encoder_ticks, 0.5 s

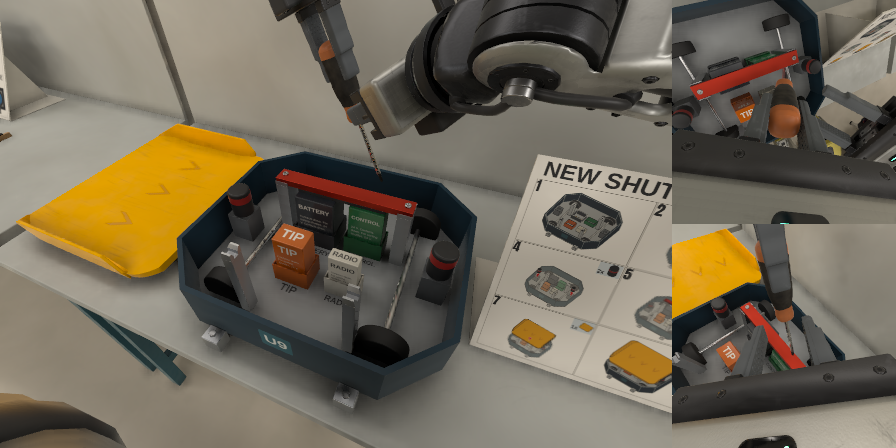R joints 98 18 -81 111 -127 65 39, 464 107 333, 63 55 -55, 77 -56 32, 42. L joints 120 39 -105 76 -49 86 6, 502 164 352, 0 -41 -91, -50 -79 36, 28. Torso joints 461. Base. Head 20 45. Camera 116 28 487, 67 24 -71, 34 -94 0
3160,2251,1122,3311,607,2783,2490,42,3416,2497,857,2909,1491,3030,2119,28,461,0,0,2048,2276,2559

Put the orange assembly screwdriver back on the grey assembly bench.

3122,2194,1093,3212,564,2732,2465,42,3416,2498,857,2909,1492,3030,2119,19,461,0,0,2048,2275,2559
